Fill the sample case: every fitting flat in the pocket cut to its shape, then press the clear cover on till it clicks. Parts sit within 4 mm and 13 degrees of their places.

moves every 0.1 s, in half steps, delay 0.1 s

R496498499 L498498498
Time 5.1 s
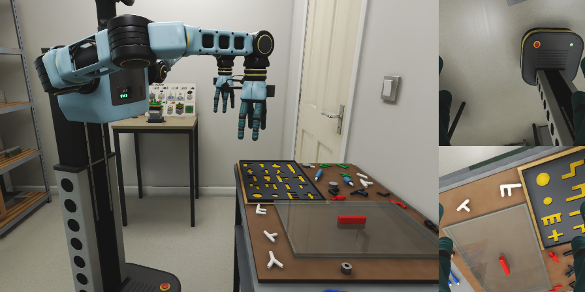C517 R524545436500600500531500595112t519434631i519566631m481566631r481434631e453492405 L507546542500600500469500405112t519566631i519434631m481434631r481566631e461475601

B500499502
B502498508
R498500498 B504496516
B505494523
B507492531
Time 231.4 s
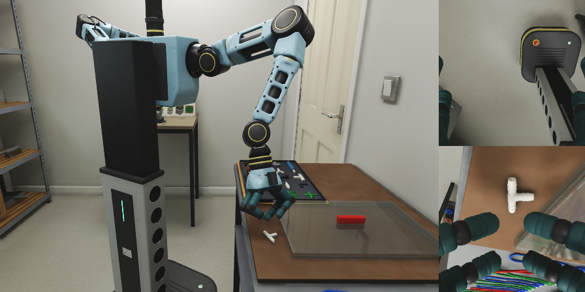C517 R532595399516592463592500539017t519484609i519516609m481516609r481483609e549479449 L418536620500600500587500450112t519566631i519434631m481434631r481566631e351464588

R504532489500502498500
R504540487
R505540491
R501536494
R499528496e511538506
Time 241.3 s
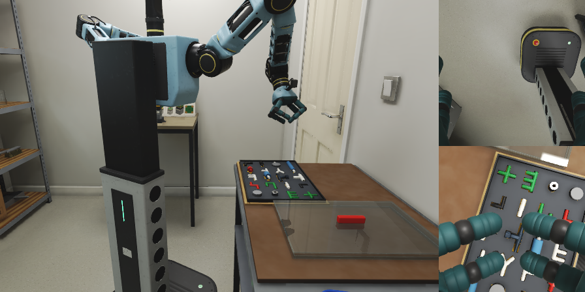C517 R563551485516584447404500471014t519485610i519515609m481515609r481486609e539454459 L418536620500600500587500450112t519566631i519434631m481434631r481566631e351464588

Rt500462521i500539522m500540522r500460522
Rt500458513i500540515m500541515r500459515
Rt500472504i500533504m500533504r500467504
Rt500486499
Rt500495499r500492499
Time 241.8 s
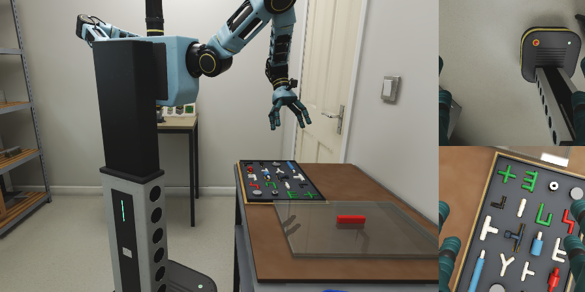C517 R563551485516584448404500471102t519439632i519558632m481558632r481442632e539454459 L418536620500600500587500450112t519566631i519434631m481434631r481566631e351464588

hold
R500500498t500505500i500494500m500494500r500507500
R509506503502494502500t500512500i500488500m500488500r500513500
R519512507504484501500t500512500i500488500m500488500r500512500
R535524514509470505500t500511500i500489500m500489500r500511500
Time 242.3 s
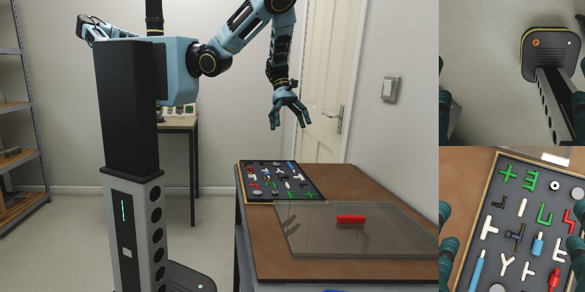C517 R563552485516584448405500470098t519443631i519558631m481557631r481443631e539454459 L418536620500600500587500450112t519566631i519434631m481434631r481566631e351464588

R546534520513454506500t500511500i500489500m500489500r500511500
R549546528518434511500t500512500i500489500m500489500r500512500
R542552531523416514500t500511500i500489500m500489500r500511500
R526556532524402520500t500511500i500489500m500489500r500511500
R507554529525392526500t500512500i500489500m500489500r500512500
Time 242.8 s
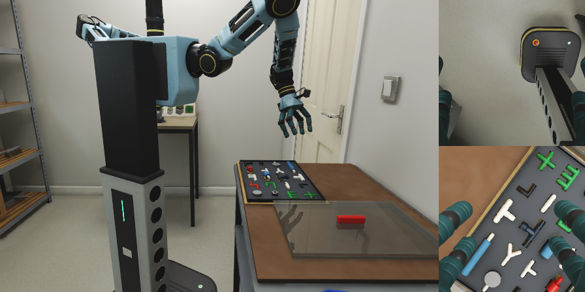C517 R573560490527590466424499435065t519461631i519542631m481542631r481459631e541457457 L418536620500600500587500450112t519566631i519434631m481434631r481566631e351464588

R486552525520388531500t500512500i500488500m500489500r500512500
R471550521516386534500t500511500i500488500m500488500r500512500
R458546517510386535500t500506500i500489500m500489500r500505500
R450544517506388535500t500503500i500494500m500494500r500506500
R440542514500388536500t500503499i500497499m500497499r500504499
